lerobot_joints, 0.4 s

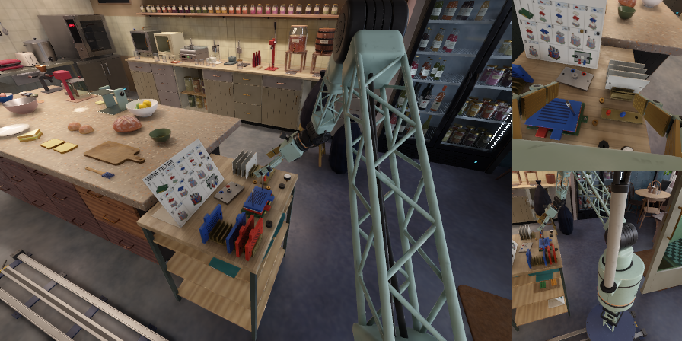R joints 22 51 97 74 47 46, 939 -108 1012, 43 59 -69, 79 -61 -3, 176. Torso joints 222. Base. Head -16 37. Camera 63 186 1666, 77 -23 -60, -28 -96 0
{"j1.pos": 21.8, "j2.pos": 51.5, "j3.pos": 96.7, "j4.pos": 73.5, "j5.pos": 47.3, "j6.pos": 46.1, "grip.pos": 100, "t1.pos": 221.9, "forward.pos": 0.0, "left.pos": 0.0, "turn_left.pos": 0.0, "pan.pos": -16.4, "tilt.pos": 36.8}

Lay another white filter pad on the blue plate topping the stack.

{"j1.pos": 19.5, "j2.pos": 55.0, "j3.pos": 83.1, "j4.pos": 67.0, "j5.pos": 47.8, "j6.pos": 59.0, "grip.pos": 100, "t1.pos": 221.9, "forward.pos": 0.0, "left.pos": 0.0, "turn_left.pos": 0.0, "pan.pos": -16.3, "tilt.pos": 36.9}
